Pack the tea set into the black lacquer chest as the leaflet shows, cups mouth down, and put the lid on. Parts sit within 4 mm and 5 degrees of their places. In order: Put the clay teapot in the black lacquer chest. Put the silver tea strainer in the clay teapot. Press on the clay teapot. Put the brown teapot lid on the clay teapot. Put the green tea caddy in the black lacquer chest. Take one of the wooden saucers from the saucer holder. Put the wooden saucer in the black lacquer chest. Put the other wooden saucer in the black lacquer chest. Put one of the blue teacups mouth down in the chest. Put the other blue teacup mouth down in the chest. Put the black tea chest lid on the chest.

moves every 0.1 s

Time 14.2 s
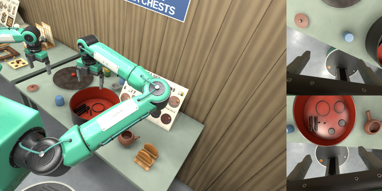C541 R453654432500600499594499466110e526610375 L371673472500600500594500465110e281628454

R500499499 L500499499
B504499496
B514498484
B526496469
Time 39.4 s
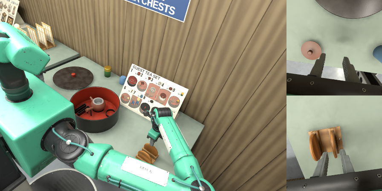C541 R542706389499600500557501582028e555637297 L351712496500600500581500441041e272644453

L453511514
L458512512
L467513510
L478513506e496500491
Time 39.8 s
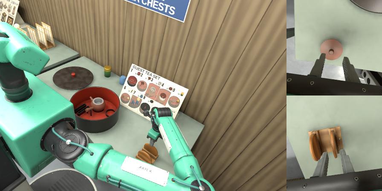C541 R541706389499600500558501582028e556637297 L334718500500600500581500441041e267643441

Re500497501 L488510502e498502496
L495506500e500501500
Le500500502
hold
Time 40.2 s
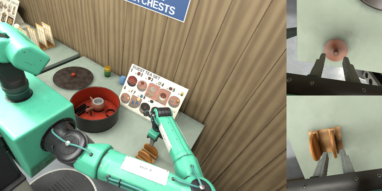C541 R542706389499600500558501582028e555636297 L332720501500600500581500441041e266643440

hold
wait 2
L501499499
L502499499
hold
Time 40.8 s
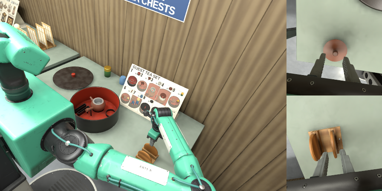C541 R542706389499600500558501582028e555636297 L333720501500600500581500441041e266643440

hold
hold
L500507498
L501516497
L500519498
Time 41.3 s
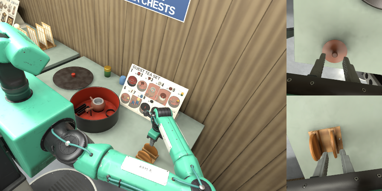C541 R542706389499600500558501582028e555636297 L333724500500600500581500441041e267643441

L500518499
L500515499
L500510499
hold
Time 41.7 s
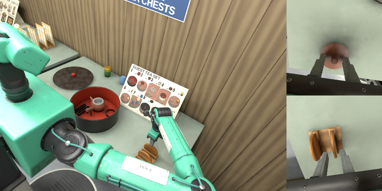C541 R542706389499600500558501582028e555636297 L333730500500600500581500441041e268642444

L500500499
L500499499500499500460
hold
L499499499500500500500
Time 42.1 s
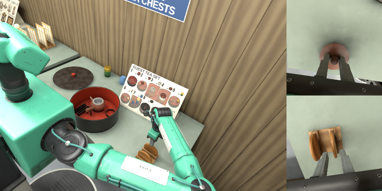C541 R542706389499600500558501582028e555636297 L333731500500600500581500442024e268642444

hold
hold
hold
L503487499
